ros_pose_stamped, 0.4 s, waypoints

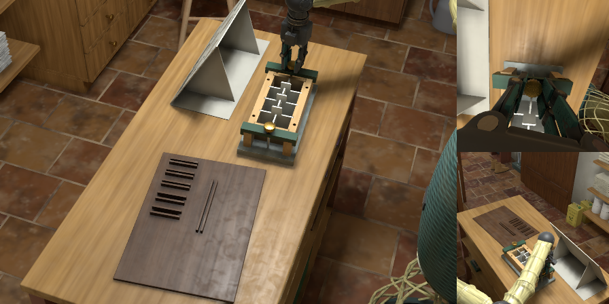R 643 -459 118, 0 0 -100, -99 16 0, 29. Camera 345 1178 1415, 20 -67 -72, -95 -31 2
pose: {position: {x: 0.6427, y: -0.4595, z: 0.1182}, orientation: {x: -0.646, y: 0.763, z: 0.000, w: 0.001}}
gripper: {position: 0.0290}

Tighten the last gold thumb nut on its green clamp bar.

pose: {position: {x: 0.6436, y: -0.4595, z: 0.1186}, orientation: {x: -0.479, y: 0.878, z: -0.004, w: 0.002}}
gripper: {position: 0.0205}
